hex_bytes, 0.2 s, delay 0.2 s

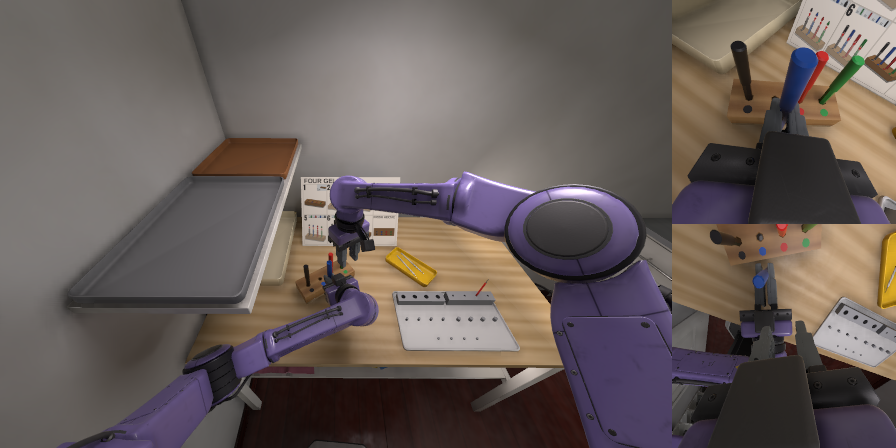R 32 477 410, 0 100 0, 82 0 57, 31. L -21 620 443, -38 50 78, 90 0 44, 11. Base. Camera 1492, 0 65 76, 100 0 0

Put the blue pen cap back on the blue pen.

800800800800800800AC87FC7FB801800800800FF3800800800
